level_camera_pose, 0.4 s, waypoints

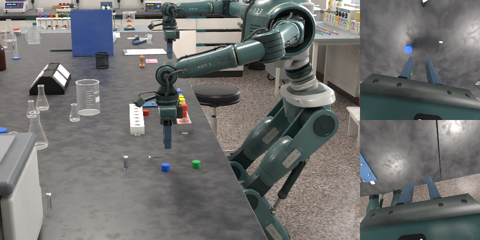R -47 451 2495, 1 100 0, -10 0 100, 33. L -37 538 1535, 0 100 1, -10 -1 100, 32. Base. Camera 613, 0 29 96, 100 0 0
R488613874501600500490500600033 L491635634500600501490499600032 B500500500

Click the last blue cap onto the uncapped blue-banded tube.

L490640624500600501490499600032
